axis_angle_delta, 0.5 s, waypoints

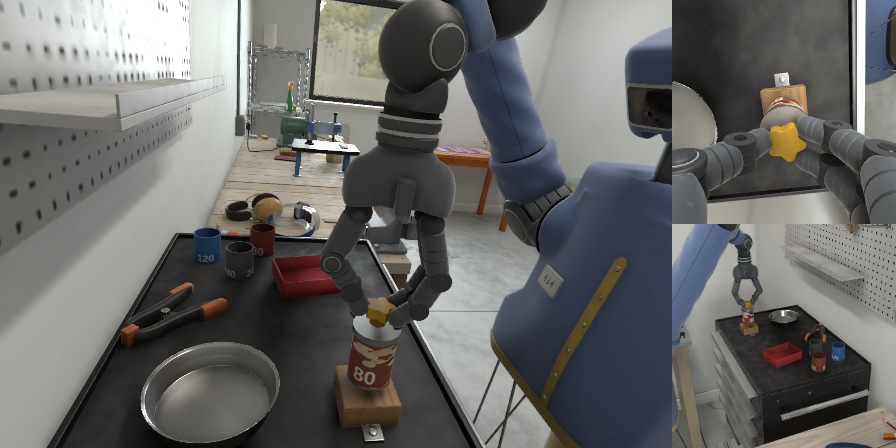R 562 172 152, 0 0 -100, -99 17 0, 20, tips 0 -22 176, 15 20 178, -15 20 177. Camera 685 535 385, -16 -92 -36, -99 13 10

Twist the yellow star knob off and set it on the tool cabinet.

position: -0.1 0.2 0.2; rotation: 0.00 0.00 1.00 60.2; gripper: 0.6; thumb: 0.0 1.6 -0.6; index: 0.0 -1.0 -0.4; middle: 0.0 -1.1 -0.4
